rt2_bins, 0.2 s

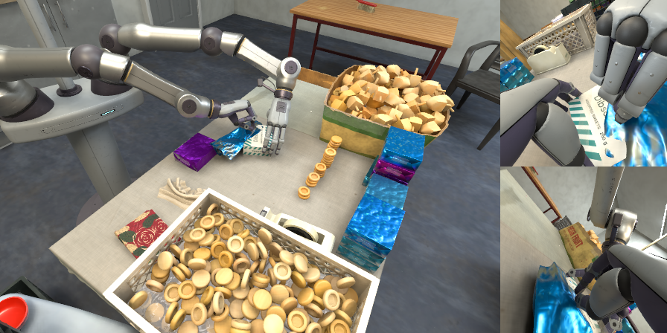R 545 460 62, 43 43 -80, 6 86 50, 0, tips 16 44 135, 23 56 136, 5 32 79, -11 28 70. L 602 489 28, -7 -15 -99, -74 67 -5, 106, tips 17 19 131, 29 -124 132, 6 -121 134, -18 -118 133. Camera 1157 -66 657, -54 46 -70, 62 78 4

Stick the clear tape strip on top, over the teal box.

0 128 127 128 127 126 131 254 128 126 128 128 130 129 128 128 128 128 128 128 128 128 128 128 128 128 0 128 128 128 129 128 128 127 128 128 128 128 128
